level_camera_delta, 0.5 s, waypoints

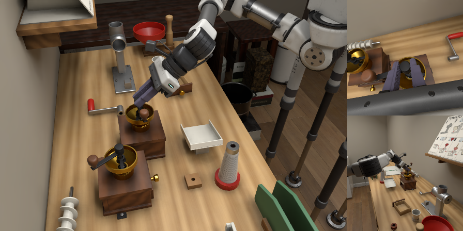R -97 529 677, -73 67 -17, -22 1 97, 21. Camera 714, 0 66 75, 100 0 0

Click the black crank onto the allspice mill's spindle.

R500508501500500500521
